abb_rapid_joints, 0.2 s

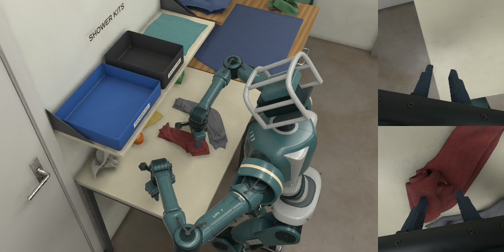R joints 87 25 -99 110 -103 88 44, 405 -73 825, 11 -12 -99, 67 -73 16, 52. L joints 99 70 -100 120 -90 83 -155, 398 289 890, 7 -3 -100, -42 -91 0, 30. Torso joints 320. Base. Camera -55 982 2255, 28 -59 -76, -91 -41 -1
T_ROB_R: MoveAbsJ [87.2,25.0,-99.0,109.7,-102.8,87.8,43.6], vmax, fine, tool0;
T_ROB_R: g_MoveTo 52.3;
T_ROB_L: MoveAbsJ [99.2,69.7,-100.0,120.2,-90.0,83.0,-154.8], vmax, fine, tool0;
T_ROB_L: g_MoveTo 30.3;
Set_torso [319.8];
Set_base [0.0,0.0,0.0];

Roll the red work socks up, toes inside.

T_ROB_R: MoveAbsJ [88.6,24.0,-98.0,110.7,-101.4,89.6,45.0], vmax, fine, tool0;
Set_base [0.0,-0.1,0.0];
